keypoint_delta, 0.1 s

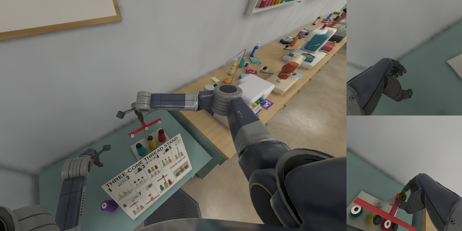R -191 525 409, -1 100 1, -58 -1 81, 12, tips 16 27 124, 16 63 125, 7 45 63, -10 43 56, -22 42 51. L -400 636 198, 0 100 0, 70 0 -72, 50, tips 15 -15 124, 21 -79 126, 4 -79 125, -12 -80 122, -27 -82 109. Base. Camera 823, 0 78 62, 100 0 0

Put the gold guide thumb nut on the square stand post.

R500501501487499505512500491t501510498i501490497m500500500r500499501l501499501 L500500500503500497497500503t500500500i500500500m500500500r500500500
